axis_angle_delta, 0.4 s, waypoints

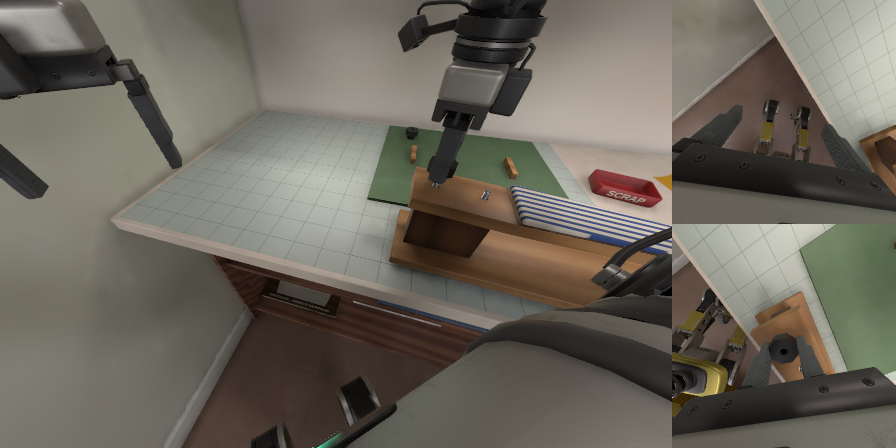R 293 -284 163, 0 0 -100, 53 -85 0, 34. L 393 91 204, 0 0 -100, 0 -100 0, 110. Base. Camera 112 -35 330, 62 -30 -72, -43 -90 0

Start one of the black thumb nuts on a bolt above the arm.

right position: 0.0 -0.1 -0.9; gripper: 2.0
left position: 0.0 0.0 0.0
base: 0.0 0.0 0.0
